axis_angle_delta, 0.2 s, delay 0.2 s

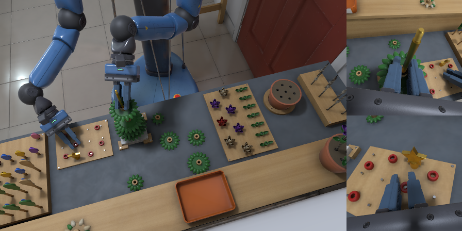R 609 -170 24, 51 61 -60, 77 -64 0, 17. L 527 29 209, 80 3 -60, 4 -100 0, 16. Base. Camera 867 241 883, -43 -7 -90, -12 99 -2

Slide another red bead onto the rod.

right rotation: -0.69 -0.40 -0.60 0.1; gripper: 0.0
left position: 0.0 0.0 -5.1; rotation: -0.75 -0.05 -0.66 0.1; gripper: 0.0
base: 0.0 0.0 0.0
